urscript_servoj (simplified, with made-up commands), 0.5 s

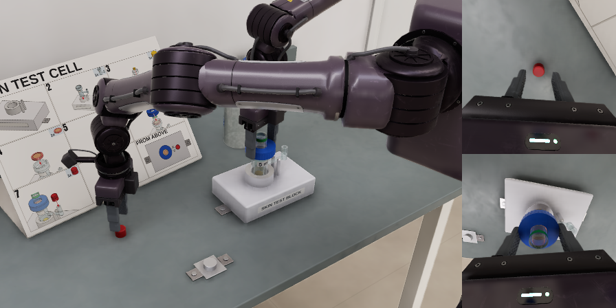R joints 93 8 -105 90 -75 3 174, 440 21 140, 0 0 -100, -3 -100 0, 65. L joints 89 33 -126 60 -57 16 -27, 585 322 48, 0 0 -100, 52 -85 0, 45. Torso joints 890. Base. Camera -165 915 844, 51 -66 -56, -78 -63 3
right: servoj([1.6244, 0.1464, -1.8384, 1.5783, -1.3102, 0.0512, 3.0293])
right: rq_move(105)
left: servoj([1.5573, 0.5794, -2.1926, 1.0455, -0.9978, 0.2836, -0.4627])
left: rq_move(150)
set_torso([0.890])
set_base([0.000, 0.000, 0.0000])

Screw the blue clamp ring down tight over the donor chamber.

right: servoj([1.6228, 0.1495, -1.8388, 1.5855, -1.3058, 0.0426, 3.0334])
right: rq_move(72)
left: servoj([1.5582, 0.5811, -2.1923, 1.0481, -0.9977, 0.2822, -0.4621])
set_base([0.000, 0.000, 0.0002])
